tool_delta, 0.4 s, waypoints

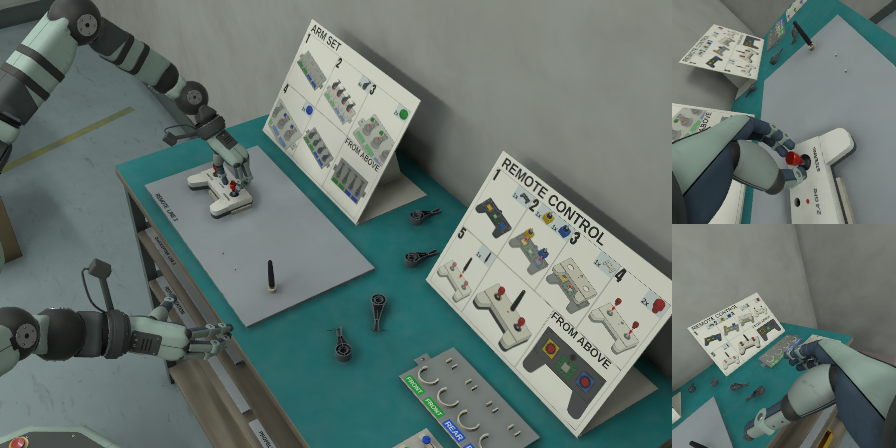R -197 836 749, 42 40 81, 85 13 -51, 81, tips 13 -10 103, 18 89 104, 3 90 105, -11 90 102. L -222 1035 1309, -1 100 -1, -86 0 50, 24, tips 13 -21 104, 20 -57 105, 5 -58 105, -8 -33 55. Base. Camera 1099, 0 66 75, 100 0 0

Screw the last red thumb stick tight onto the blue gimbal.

R500501500 L500499501500500401499t500500500i500500500m500500500r500500500 B500500500
